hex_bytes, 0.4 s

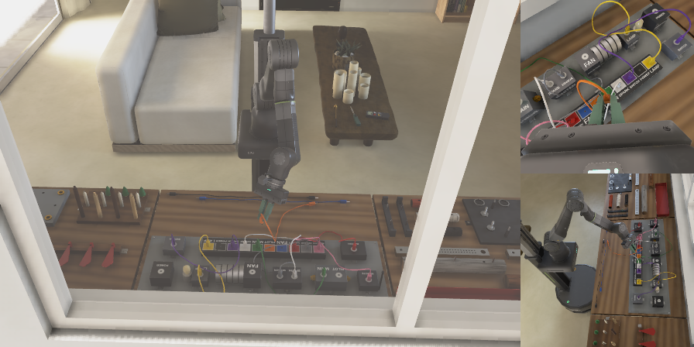R 15 1262 1324, -31 85 -43, -83 -2 56, 11. Base. Camera 1422, 0 63 78, 100 0 0

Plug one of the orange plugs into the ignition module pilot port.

67B653A4A69C97E9EEFFF800800800
